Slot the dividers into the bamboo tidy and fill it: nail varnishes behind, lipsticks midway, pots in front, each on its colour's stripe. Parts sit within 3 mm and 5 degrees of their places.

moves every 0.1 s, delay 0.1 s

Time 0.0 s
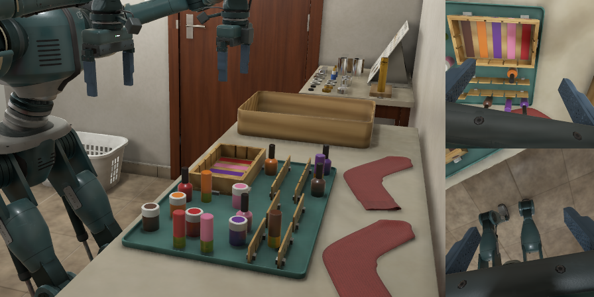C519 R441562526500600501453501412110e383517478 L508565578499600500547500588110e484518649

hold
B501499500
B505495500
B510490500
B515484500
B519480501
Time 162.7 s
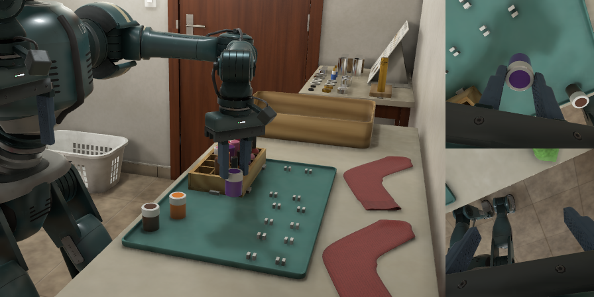C519 R428562425500600501454501411110e363530394 L506595498499600501412500453035e508545575

L492489556
L492492556501501500500
L492494557
L492494557
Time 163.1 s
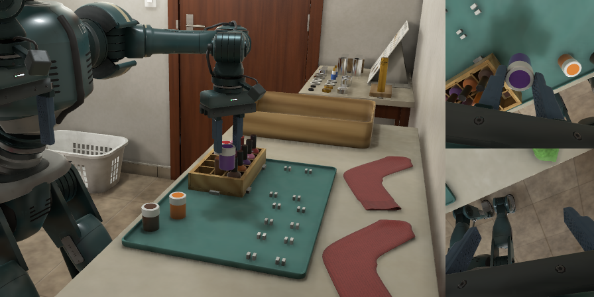C519 R428562425500600501454501411110e363530394 L502591521500600501411500454035e504543598

L492496557
L492497557
L492499557500501501500
L493502555
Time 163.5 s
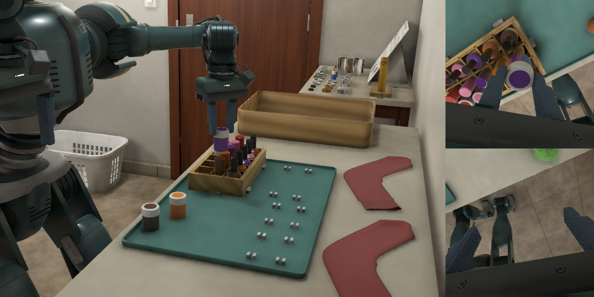C519 R428562425500600501454501411110e363530394 L499589544499600501411500454035e490542621

L494506548
L494511538501500500500
L497519523
L499527509
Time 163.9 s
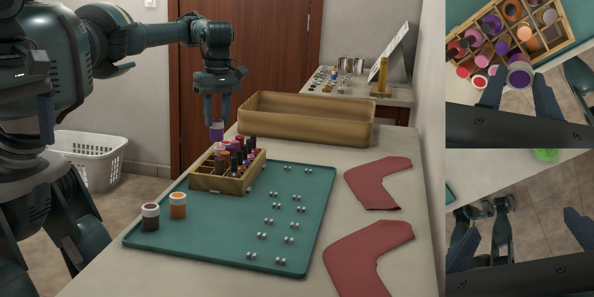C519 R428562425500600501454501411110e363530394 L496592563499600501411499455035e475541635

L500526501
L500520500
L500511500
hold
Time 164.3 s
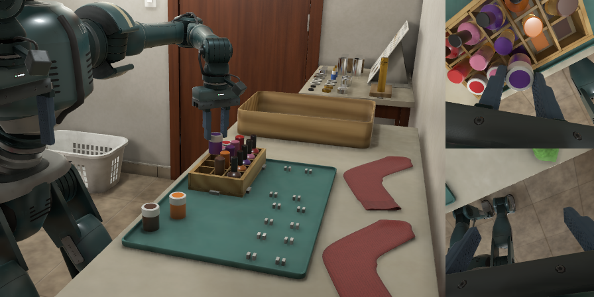C519 R428562425500600501454501411110e363530394 L496601564499600501411499455035e475542635

hold
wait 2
L501502500
L501506500
L501512500
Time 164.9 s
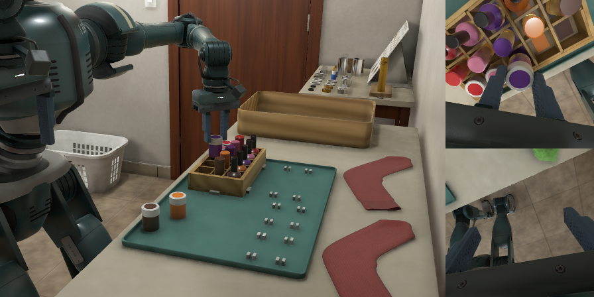C519 R428562425500600501454501411110e363530394 L496603564499600501411499455035e475543635

L500518500500500499500
L500521500
L500520500
L500513500
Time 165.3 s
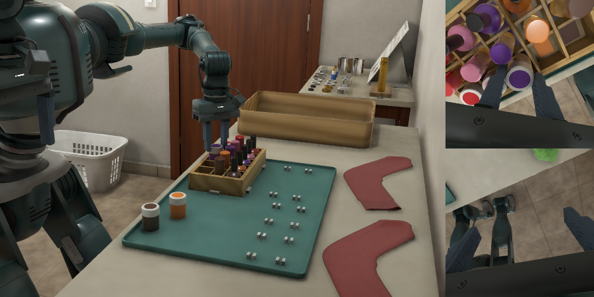C519 R428562425500600501454501411110e363530394 L496610564500600501411500455035e476544634

L500507500
hold
hold
hold
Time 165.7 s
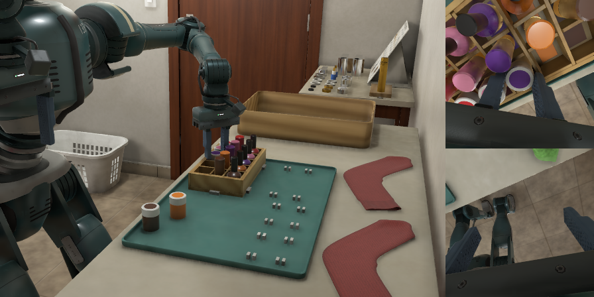C519 R428562425500600501454501411110e363530394 L496613564500600501411500455035e476544634

L500500500500500500510
L500500500500500500508
hold
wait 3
L499493500
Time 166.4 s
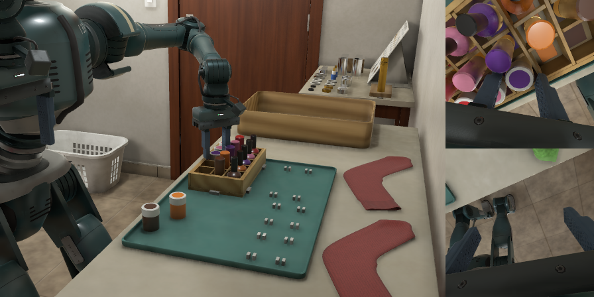C519 R428562425500600501454501411110e363530394 L496613564500600501411500455043e476544634

L499486500
L500478499
L499474497500500500509
L496477486
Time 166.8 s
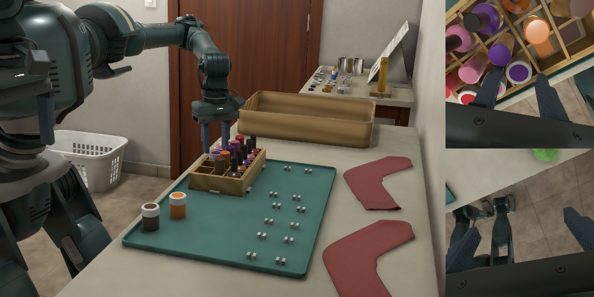C519 R428562425500600501454501411110e363530394 L496608564500600501411500455043e475543635

L491483473500500501500
L487491460e536505469
L485496453e541504459
L484500449500499500500e541506453
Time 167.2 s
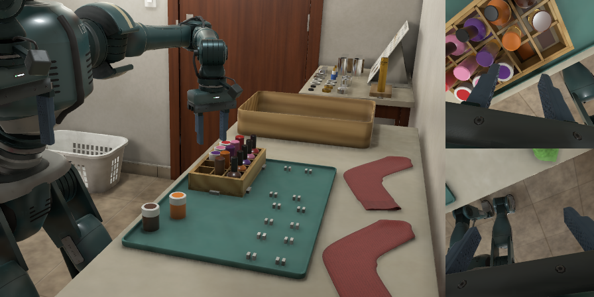C519 R428562425500600501454501411110e363530394 L493600554499600501411500455052e484544628

L484503449e537508449
L484506449e533507446
L484507449
L484507449500499500500
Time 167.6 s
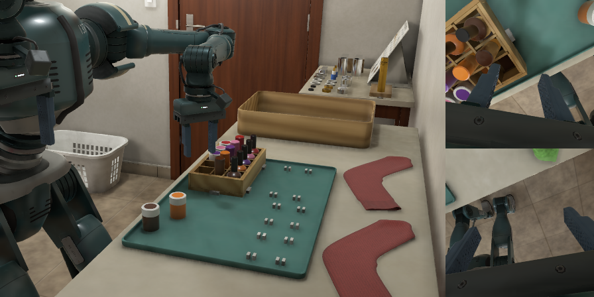C519 R428562425500600501454501411110e363531394 L487602533499600501411500454052e500547606

L484508450
L484511453
L486512458499500501500
L490512470
